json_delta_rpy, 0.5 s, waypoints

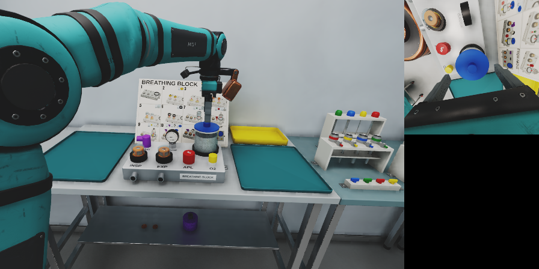R 587 -478 200, 0 0 -100, 96 -29 0, 100. Camera -76 -241 436, 86 -29 -41, -30 -95 4

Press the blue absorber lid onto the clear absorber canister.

{"arm": {"position": {"x": -41.3, "y": 66.8, "z": 82.0}, "rotation": {"roll": 0.0, "pitch": -0.3, "yaw": 0.0}, "grip": 1.00}}
